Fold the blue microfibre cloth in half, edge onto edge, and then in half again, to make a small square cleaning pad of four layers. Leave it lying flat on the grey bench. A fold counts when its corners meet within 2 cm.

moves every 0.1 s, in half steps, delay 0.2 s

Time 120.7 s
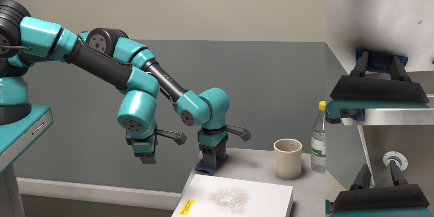C526 R479694571507587549487550414050 L526727608500600500437500422055

L500500500500580500500
L500502500500582500500
L500502500500580500500
L500502500500582500500
L500500500500582500500
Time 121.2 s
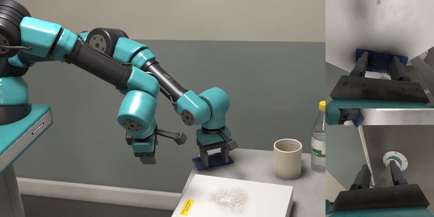C526 R479694571507587549487550414050 L526727608500600500401500487055

L500500500500582500500
L500502500500580500500
L500502500500582500500
L500502500500582500500
L500502500500582500500
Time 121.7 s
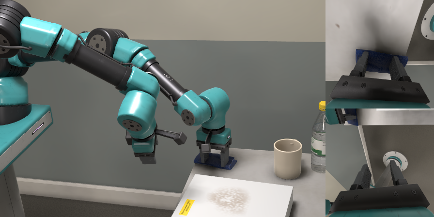C526 R479694571507587549487550414050 L526727608500600500420500560055

L500502500500580500500
L500500500500582500500
L500500500500580500500
L500502500500570500500
L500502500500560500500
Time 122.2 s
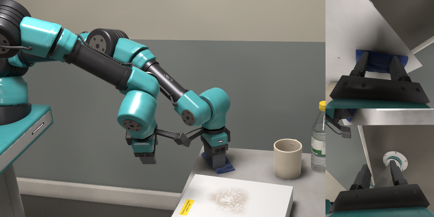C526 R479694571507587549487550414050 L526727608500600500486500599055

L500502500500546500500
L499500502500532500500
L498502506500516500500
L499502512
L496500519
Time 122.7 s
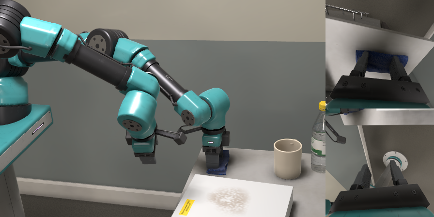C526 R479694571507587549487550414050 L526727608500600500531500595055

L495500524
L496502519
L498502513
hold
L498502503
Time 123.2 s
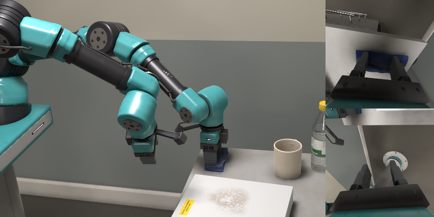C526 R479694571507587549487550414050 L525727613500600500531500595055

hold
hold
L501492498
L500484497
L499476494500492500500
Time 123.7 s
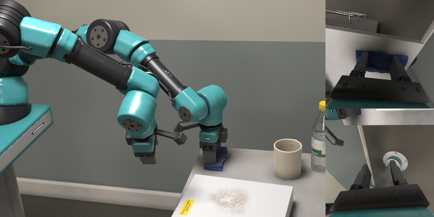C526 R479694571507587549487550414050 L524726614500600500531500595055

L498472489500478500497
L498476489500452500500
L497486490500426500500
L497492490500414500500
L497494488500414500496
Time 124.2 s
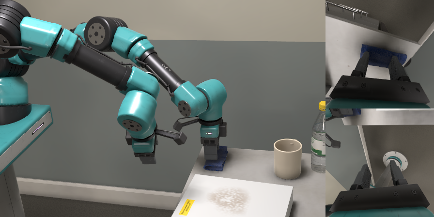C526 R479694571507587549487550414050 L524721612500600500504500600052

L498496489500414500500
L500496487500414500500
L498498486500416500500
L496500485500414500496
L497500488500412500500
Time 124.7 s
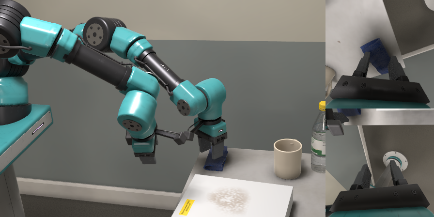C526 R479694571507587549487550414050 L524719608500600500429500571048

L497500488500414497500
L497502488500414493500
L498502489500414490496
L498504489501414486500
L499502492504418485500
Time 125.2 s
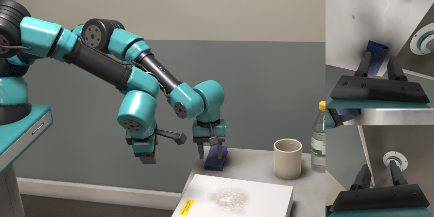C526 R479694571507587549487550414050 L523720605503600501400503496040

L497504490508416486500
L499504492510416487496
L498506493507418490500
L500504497506422495500
L498504496505442496500
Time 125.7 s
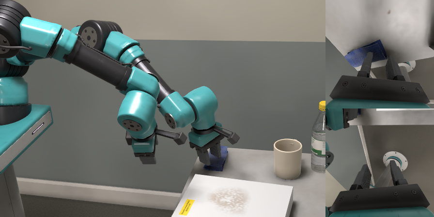C526 R479694571507587549487550414050 L522721602512598513434517427036

L500506497501466498500
L501504498500484500500
hold
hold
hold
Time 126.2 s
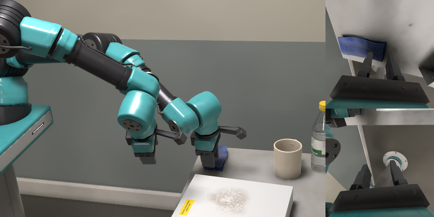C526 R479694571507587549487550414050 L522722602507598519467521408036

L500502500500500500500
L498506499500496500500
L500510497500494500500
L501512496500492500500
L501512496500492500500
L500510497500492500500
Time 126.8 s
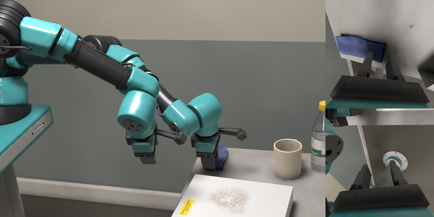C526 R479694571507587549487550414050 L522724601506598520471521407036

L500510497500494500500
L501512498500496500500
L501512498500496500500
L500510500
L500510500
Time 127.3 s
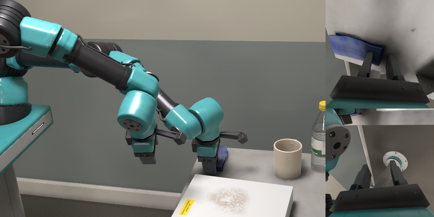C526 R479694571507587549487550414050 L522727600505598520476521405036

L500512500
L500512500
L500500500
hold
hold
hold
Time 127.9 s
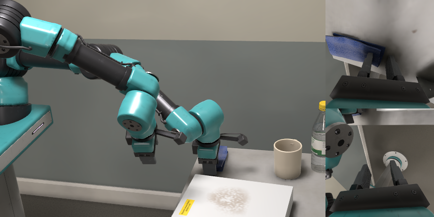C526 R479694571507587549487550414050 L522727600505598520476520405036

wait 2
L502502501500500500493
L500504503500500500486
L500504503
L500504503500500500490
L500504503
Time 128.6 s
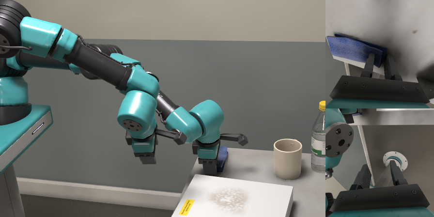C526 R479694571507587549487550414050 L522728601505598520476521405022

L502504504500500500494
hold
L500504503
L499504504
L499504504
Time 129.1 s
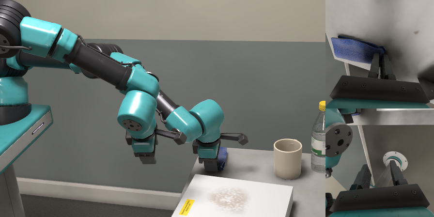C526 R479694571507587549487550414050 L523728601505598520476521405009

hold
L502502504
hold
hold
hold
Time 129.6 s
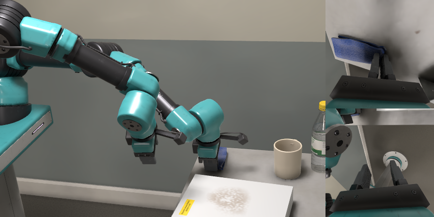C526 R479694571507587549487550414050 L523728602505598520476521405008

L499500502496500502500
L499496502490500503500
L502490501479500504500
L502484501472500507495
L502476504468500509500
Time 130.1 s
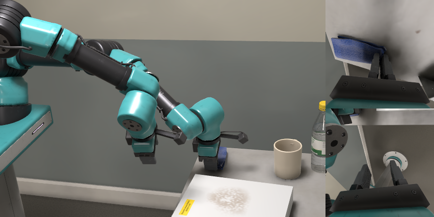C526 R479694571507587549487550414050 L523727602504599515476515404008

L500474503467500510500
L501474508466498509500
L502476511467500507500
L506476515466500509500
L507480518466500509500
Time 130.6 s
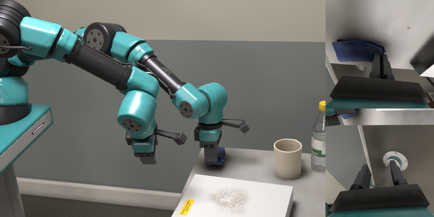C526 R479694571507587549487550414050 L523721604496599484476484404005

L504482521466500509500
L505484524466500509500
L505492524467502510500
L507494523467502510500
L507496523467500507500
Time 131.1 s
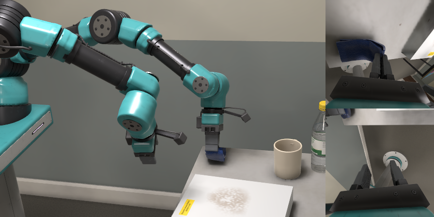C526 R479694571507587549487550414050 L524716609489588454479452415005

L506496525470500507500
L504496518477500507500
L503498510485500504500
L501500506492500501500
hold
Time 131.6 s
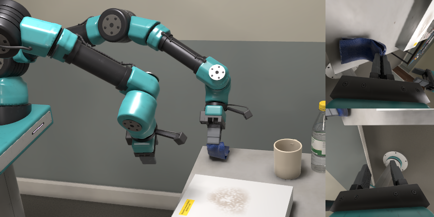C526 R479694571507587549487550414050 L526715615483572433483431430005

hold
hold
R506500505498496499500 L502502504497502500500
R517502510497490498497 L504504511493502502500
R531506519495480494500 L508506519489504504500
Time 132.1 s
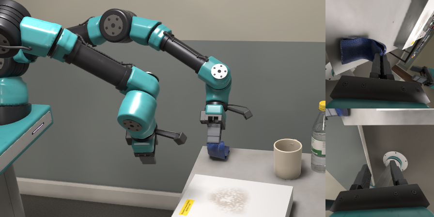C526 R479693571507587549488550414050 L526715615483570431482429432005

R541508526492472491497 L510506523486506505500
R547506531490468490500 L511508526486506505500
R549508532488468489497 L509508524485506504500
R547510533488468489500 L509508524484506505500
R549510535490468490500 L509510522484506505500
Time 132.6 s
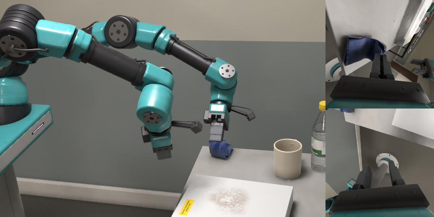C526 R490695578502590543515542411040 L528717621476561424482421442005

R549510535490466490500 L507516520486504505500
R549512535488466489495 L507518520488502503500
R548512536488468489500 L507520518490502503500
R545514537490468490497 L505520514490502503500
R543516535491466488500 L503516510493502502500
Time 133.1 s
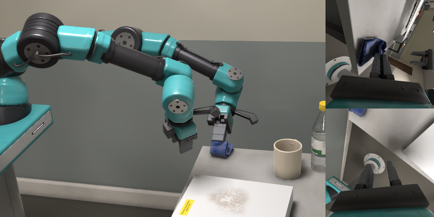C526 R504698588499594534546531417035 L531721627472550418483414452004

R545518537490468487497 L502510507496500502500
R543518540488468489500
R540518540488466489497
R540520540488466489500
R539522542490468490500
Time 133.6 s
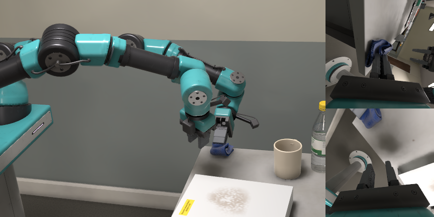C526 R515703599500597524573517434026 L531723628471547417484412455005

R536524542490468490500
R535526544490468487497
R530526543491468488500
R526528542492472491500
R519524534494484495500
